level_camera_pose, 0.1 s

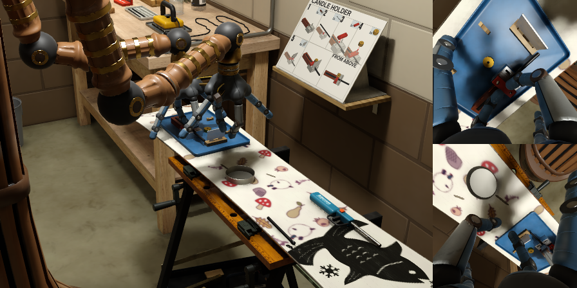R 36 764 1633, 0 100 0, -48 0 87, 28, tips 0 -24 179, 146 0 158, 0 24 179, -146 0 158. L -85 835 1808, 11 99 -6, 49 -10 -86, 14, tips 0 16 163, 129 0 170, 0 -17 163, -129 0 170. Base. Camera 1654, 0 44 90, 100 0 0
R509691658500600500452500587028t500500500i500500500m500500500r500500500 L479709702511599494549490414014t500500500i500500500m500500500r500500500 B500500500

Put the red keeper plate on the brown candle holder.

R509691658500600500452500587029t500500499i499500500 Lt500501500m500499500
